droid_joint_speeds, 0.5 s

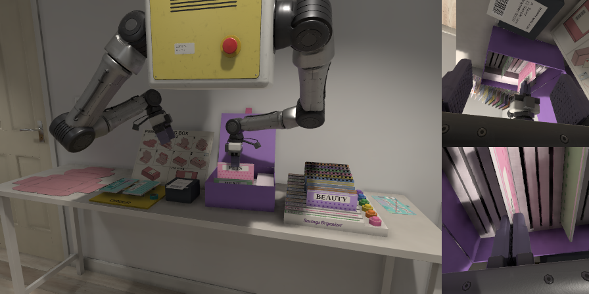R joints 52 10 -89 83 53 -80 -18, 435 31 944, 0 0 -100, -100 -7 0, 1. L joints -17 38 6 135 59 -97 -48, 290 291 1073, 9 -38 -92, 97 24 0, 94. Torso joints 648. Base. Camera -679 -203 1253, 95 26 -20, 26 -96 0

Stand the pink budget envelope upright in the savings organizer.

[0.06, 0.46, 0.08, 0.76, 0.06, -0.25, 0.22, 1.00, 0.00, 0.00, 0.00, 0.00, 0.00, 0.00, 0.00, 0.00, 0.000, 0.000, 0.000, 0.000]
